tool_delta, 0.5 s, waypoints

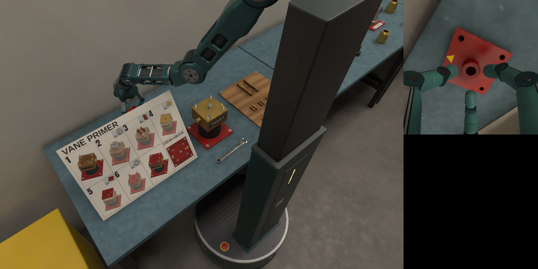R -329 898 857, 0 100 0, 76 0 -65, 42, tips 0 -29 152, 25 14 152, -25 15 152. Base. Camera 950, -2 78 62, 100 2 0

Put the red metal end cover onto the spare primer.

R501500530500500500501t500500500i501500501m500500500 B500500500
